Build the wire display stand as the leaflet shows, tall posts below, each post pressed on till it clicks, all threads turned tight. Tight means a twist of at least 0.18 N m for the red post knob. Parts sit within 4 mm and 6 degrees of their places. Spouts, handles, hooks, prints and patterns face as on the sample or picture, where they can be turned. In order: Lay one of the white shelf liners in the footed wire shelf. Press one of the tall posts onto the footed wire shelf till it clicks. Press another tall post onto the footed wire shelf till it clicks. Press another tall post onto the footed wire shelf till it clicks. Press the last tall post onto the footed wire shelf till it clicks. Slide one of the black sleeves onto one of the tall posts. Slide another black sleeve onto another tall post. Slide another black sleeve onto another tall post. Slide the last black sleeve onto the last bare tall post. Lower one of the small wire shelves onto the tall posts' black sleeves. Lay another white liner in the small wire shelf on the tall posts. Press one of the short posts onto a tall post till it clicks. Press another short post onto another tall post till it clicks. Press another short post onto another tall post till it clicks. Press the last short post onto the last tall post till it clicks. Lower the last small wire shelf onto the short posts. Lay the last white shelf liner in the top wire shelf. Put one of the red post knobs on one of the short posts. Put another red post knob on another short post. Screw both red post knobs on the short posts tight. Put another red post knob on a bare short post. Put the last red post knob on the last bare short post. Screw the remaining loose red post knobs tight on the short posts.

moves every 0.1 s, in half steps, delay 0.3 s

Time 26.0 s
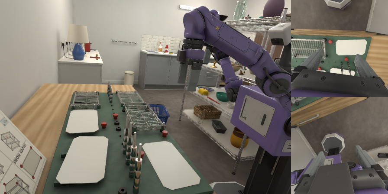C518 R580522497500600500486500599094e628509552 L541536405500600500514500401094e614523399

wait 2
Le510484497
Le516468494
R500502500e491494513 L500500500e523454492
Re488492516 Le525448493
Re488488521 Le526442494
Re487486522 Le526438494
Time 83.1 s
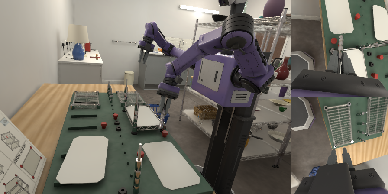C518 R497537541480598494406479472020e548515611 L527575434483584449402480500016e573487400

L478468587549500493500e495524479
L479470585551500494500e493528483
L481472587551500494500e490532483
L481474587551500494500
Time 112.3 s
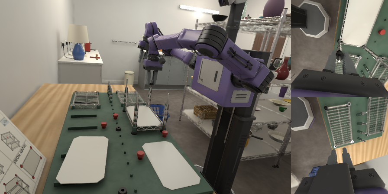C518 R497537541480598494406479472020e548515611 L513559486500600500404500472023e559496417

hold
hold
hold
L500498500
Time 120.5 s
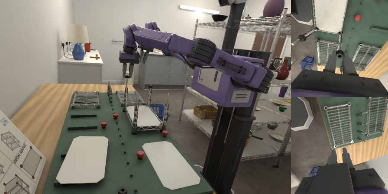C518 R497537541480598494406479472020e548515611 L480549478494598520404500472022e554506422

hold
L500502500
hold
hold
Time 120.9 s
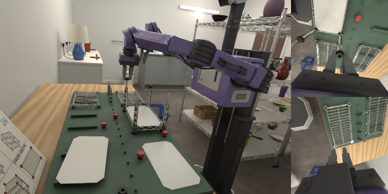C518 R497537541480598494406479472020e548515611 L480551478494598520404500472022e554507421

L500506500
L500512500
L500524500
L500532500
L500540500
L500540500e496522492
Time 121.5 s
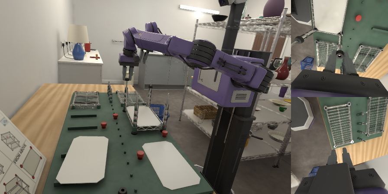C518 R497537541480598494406479472020e548515611 L480552478494598520404500472022e554507421

L501536498e497522490
L501526498
L501516498
L502506501500500500520
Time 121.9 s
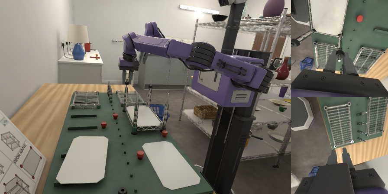C518 R497537541480598494406479472020e548515611 L480558478494598520404500472022e553509420

hold
L500500500
L500500500
L500498500
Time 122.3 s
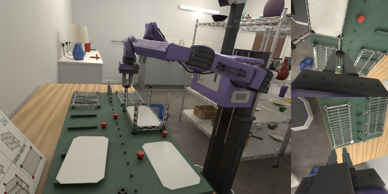C518 R497537541480598494406479472020e548515611 L480562478494598520404500472022e553512419

L501486498
L501468496
L503440492
L503418485
L500414473499504502500
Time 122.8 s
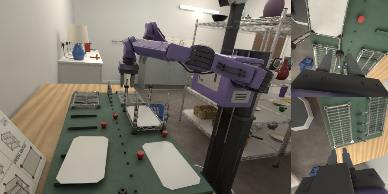C518 R496537541480598494406479472020e548515611 L480561478494598520404500472042e553511419

L493424454496508502500
L485448424495512504500e508488479
L477468393492516504500e509502467
L478490372491520506500
